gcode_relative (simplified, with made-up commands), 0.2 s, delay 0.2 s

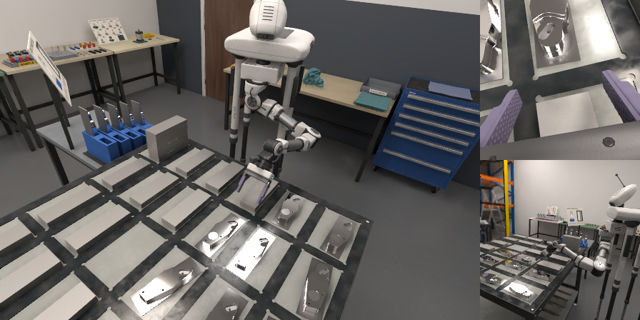R 798 147 72, 67 -21 -71, -29 -96 1, 91. Base. Camera 1590 329 820, -78 -23 -58, -32 94 6

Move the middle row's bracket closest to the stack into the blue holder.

G91 G1 X42.3 Y-13.5 Z4.1 A-0.3 B0.0 C-0.6 S90.9
